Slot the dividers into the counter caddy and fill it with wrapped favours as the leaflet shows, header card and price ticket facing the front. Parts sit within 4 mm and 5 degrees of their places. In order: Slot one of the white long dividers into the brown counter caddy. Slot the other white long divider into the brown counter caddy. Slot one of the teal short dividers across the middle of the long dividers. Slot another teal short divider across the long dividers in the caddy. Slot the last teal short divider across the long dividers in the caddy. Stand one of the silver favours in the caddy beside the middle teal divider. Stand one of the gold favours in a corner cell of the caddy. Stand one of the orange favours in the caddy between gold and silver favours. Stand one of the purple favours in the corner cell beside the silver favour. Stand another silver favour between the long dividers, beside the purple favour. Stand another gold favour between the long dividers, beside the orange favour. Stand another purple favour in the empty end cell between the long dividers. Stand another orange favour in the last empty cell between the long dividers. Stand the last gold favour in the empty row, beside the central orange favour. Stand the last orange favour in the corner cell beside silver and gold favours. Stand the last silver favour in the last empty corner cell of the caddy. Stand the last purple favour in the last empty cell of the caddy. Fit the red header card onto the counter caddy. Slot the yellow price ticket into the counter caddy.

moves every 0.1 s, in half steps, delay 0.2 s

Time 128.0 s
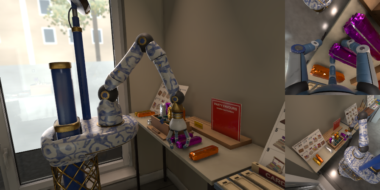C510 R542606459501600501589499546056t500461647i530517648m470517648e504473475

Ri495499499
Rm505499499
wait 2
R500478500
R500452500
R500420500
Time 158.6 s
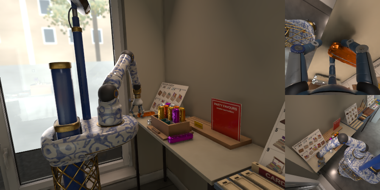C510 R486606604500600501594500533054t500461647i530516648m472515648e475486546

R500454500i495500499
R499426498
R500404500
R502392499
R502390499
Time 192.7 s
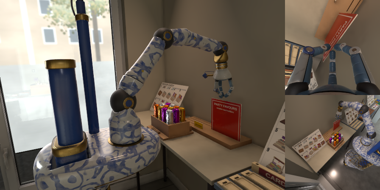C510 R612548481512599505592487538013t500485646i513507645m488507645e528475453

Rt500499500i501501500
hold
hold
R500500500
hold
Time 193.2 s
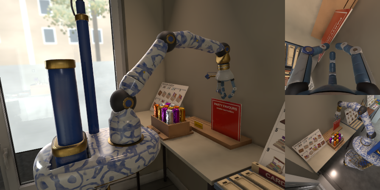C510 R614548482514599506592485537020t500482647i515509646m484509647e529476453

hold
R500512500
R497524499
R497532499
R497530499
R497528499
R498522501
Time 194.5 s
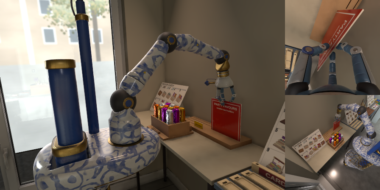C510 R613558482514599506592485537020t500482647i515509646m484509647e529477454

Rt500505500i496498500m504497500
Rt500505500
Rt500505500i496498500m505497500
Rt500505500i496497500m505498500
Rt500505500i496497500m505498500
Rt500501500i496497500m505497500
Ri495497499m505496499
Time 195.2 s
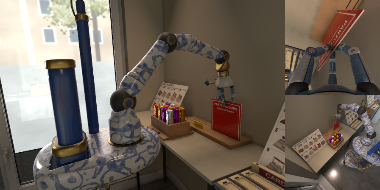C510 R613558482514599506592485537007t500489647i511506647m490506647e529477454

Ri494496499m505496499
Rt500505498i496497498m505496497
Rt500511495i490494493m511493492
Rt500517491i483490487m518489486
R500496500t500517490i482489486m519488485
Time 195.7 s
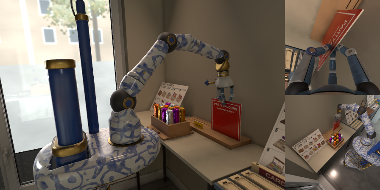C510 R613558482514599506592485537001t500490647i507504647m494504647e529477454

R499480498m518488486
R496464502500502500500t500516491
R480456519
R463454538501500502500
R442458559
R431466569499500503500
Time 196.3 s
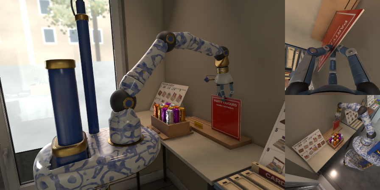C510 R611551485514599506592485537000t500491646i506504646m495504646e526474454

R424470577497500504500
R422474578497500504500
R422482578498500505500
R424492577
R426500576499498503500
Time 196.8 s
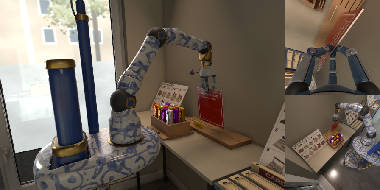C510 R592542503511599504592488537000t500491647i506504646m495504646e515469459

R424506577499498503500
R424508577500500504500
R427508573500500504500
R437506564500500504500
R451504550499500503500
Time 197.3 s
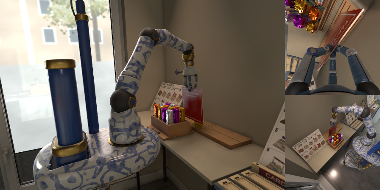C510 R572543523508600504592491537000t500491647i506504646m495504646e508469466

R474502528
hold
R499500498
hold
hold
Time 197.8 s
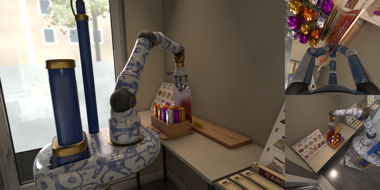C510 R563544532507600503592492537000t500491647i506504646m495504646e506470469

hold
hold
hold
R502498499
hold
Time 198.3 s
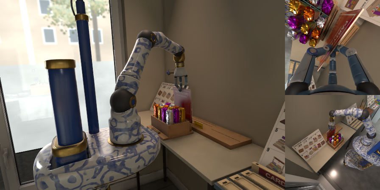C510 R563544532507600503592492537000t500491647i506504646m495504646e506470469

hold
hold
R494504496497500504500
R489510496495500509500
R489512496
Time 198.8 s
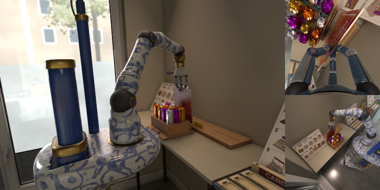C510 R563544532507600503592493537000t500491647i506504646m495504646e507470469

R494512496498500505500
R496512497e497504508
R500514500
R498510501
hold
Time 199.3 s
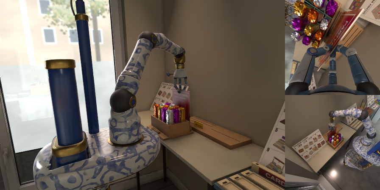C510 R562548531502600501593498538000t500491647i506504646m495504646e507472471

hold
hold
R503518501
R503536501
R503540501
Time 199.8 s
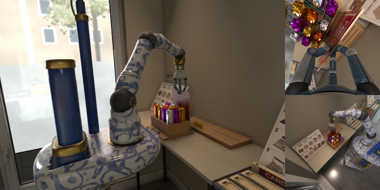C510 R561550531502600501593498538000t500491647i506504646m495504646e507472471

R503526501499502498500
R502512499
R503504501500500500500
hold
hold
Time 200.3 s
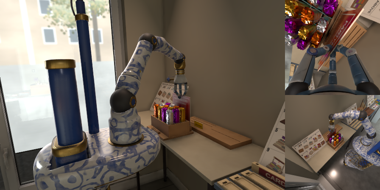C510 R562556531502600500593498537000t500491647i506504646m495504646e508473473

Rt500512494i487492491m514491491
Rt500504498i495497497m505497497
Rt500499500i501500500m499500500
Rt500499500i501500500m499500500
Rt500499500i501501500m498501500
Rt500498499i502501499
Rt500495499i505502499m493503499
Rt500492499i507503500m490505499
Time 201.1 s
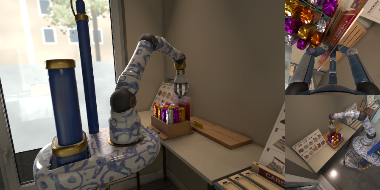C510 R562556531502600500593498537005t500488647i508506646m493506647e508474473

Rt500495500m492503500
Rt500498500i504502501m496502501
hold
hold
R500496500
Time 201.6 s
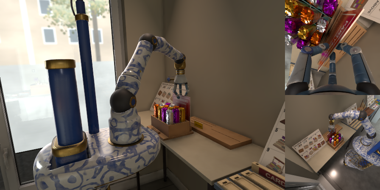C510 R562556531502600500593498537020t500481646i515509646m484509647e508474473

R500474500
R505452496
R530452479497500508500
R559468461493500517500
R580504450491500522500
R584536448492500524500
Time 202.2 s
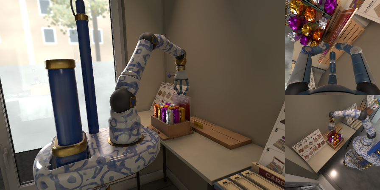C510 R566548529499600499593502537020t500482646i515509646m484509647e513475472

R571564454493500521500
R558584463494500516500
R539598475496500511500
R527604482498500505500
R521606488497500504500
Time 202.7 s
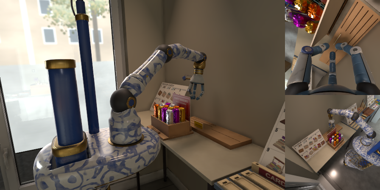C510 R583561517481598492591521537020t500482646i515509646m484509647e532493474

R519604489497500504500
R515588490499500503500
R510566493
R503536496
R500514500500500500500
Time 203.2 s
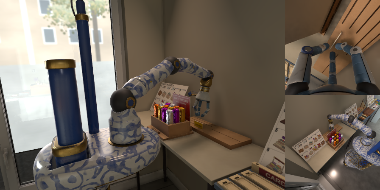C510 R588587514477597490590525536020t500482646i515509646m484509647e538506476

hold
R500498500
hold
hold
hold
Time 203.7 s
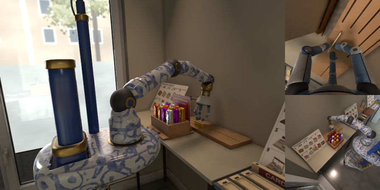C510 R588590514477597490590525536020t500482646i515509646m484509647e539506476

R499514498
R498530496503500501500
R498536496
R499530498
R500518500
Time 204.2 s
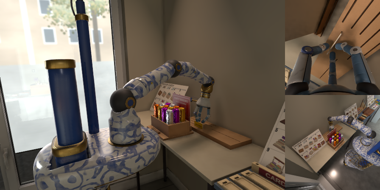C510 R588595514476597491590525537020t500482646i515509646m484509647e539508476

hold
hold
hold
Rt500504500i496498500m504497500
hold
Rt500504500i496498500m505497500
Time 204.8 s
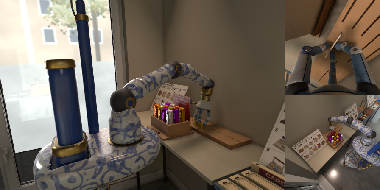C510 R588597514476597491590525537019t500482646i515509646m485509647e540509476

Rt500504500i496497500m505497500
Rt500504500i496497500m505497500
Rt500504500i496497500m505497499
Rt500499500i495497500m505497499
Rt500499500i495497500m505497500
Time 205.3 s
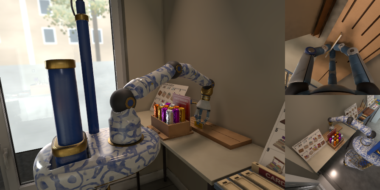C510 R588597514476597492590525537006t500488647i509505647m492505647e540509476

Rt500503499i497498498m503498498
Rt500509497i493496495m507496495
Rt500513494i488493491m512493491
Rt500512494i487492491m513492491
R500492500t500512494i487492491m513491491
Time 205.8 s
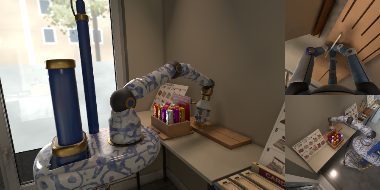C510 R588597514476597492590525537002t500489647i506504647m494504646e540509476

R502476499
R504454500
R509436505
R505418506499500498500
R493404503501500497500
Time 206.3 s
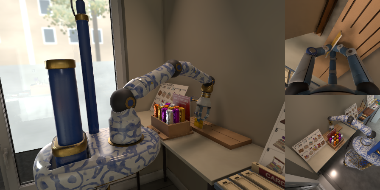C510 R589589514477597492590525537000t500490646i506504646m495504646e539507475

R479396499501500497500
R475392499500500496500
R473394500500500496500
R470394499502500495500
R468394498502500495500
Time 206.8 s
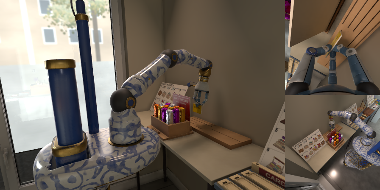C510 R585562515481598493591521537000t500490646i506504646m495504646e532491472

R466394499502500495500
R454410498502500495500
R436432496503500492500
R415464494505500487500
R403500493507500483500
